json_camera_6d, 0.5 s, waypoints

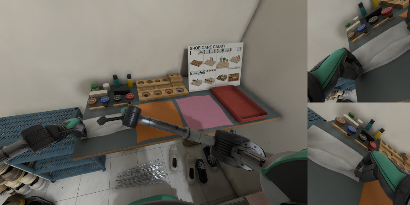R -144 105 597, -14 67 73, -27 -73 63, 0, tips 15 40 123, 17 54 124, 6 45 63, -10 43 56, -22 41 51. L -334 149 550, 8 64 76, 26 73 -64, 0, tips 17 -40 123, 17 -54 124, 7 -44 63, -10 -43 56, -22 -42 51. Base. Head -12 42. Camera 515, 1 -72 -70
{"right": {"position": [-0.144, 0.105, 0.597], "rotation": [-0.953, 0.110, -0.283, -0.271, -0.730, 0.628], "gripper": 0.000, "thumb": [0.015, 0.040, 0.123], "index": [0.017, 0.054, 0.124], "middle": [0.006, 0.045, 0.063], "ring": [-0.010, 0.043, 0.056], "little": [-0.022, 0.041, 0.051]}, "left": {"position": [-0.334, 0.149, 0.550], "rotation": [0.963, -0.246, 0.110, 0.258, 0.726, -0.638], "gripper": 0.000, "thumb": [0.017, -0.040, 0.123], "index": [0.017, -0.054, 0.124], "middle": [0.007, -0.044, 0.063], "ring": [-0.010, -0.043, 0.056], "little": [-0.022, -0.042, 0.051]}, "base": [0.000, 0.000, 0.000], "head": [-0.212, 0.732]}

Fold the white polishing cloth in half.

{"right": {"position": [-0.141, 0.111, 0.595], "rotation": [-0.953, 0.111, -0.282, -0.270, -0.730, 0.628], "gripper": 0.000, "thumb": [0.016, 0.053, 0.118], "index": [0.019, 0.042, 0.119], "middle": [0.006, 0.045, 0.063], "ring": [-0.010, 0.044, 0.056], "little": [-0.021, 0.041, 0.051]}, "left": {"position": [-0.332, 0.153, 0.549], "rotation": [0.963, -0.246, 0.110, 0.258, 0.726, -0.638], "gripper": 0.000, "thumb": [0.017, -0.053, 0.118], "index": [0.019, -0.043, 0.119], "middle": [0.007, -0.045, 0.064], "ring": [-0.010, -0.043, 0.056], "little": [-0.022, -0.042, 0.051]}, "base": [0.000, 0.000, 0.000], "head": [-0.213, 0.732]}
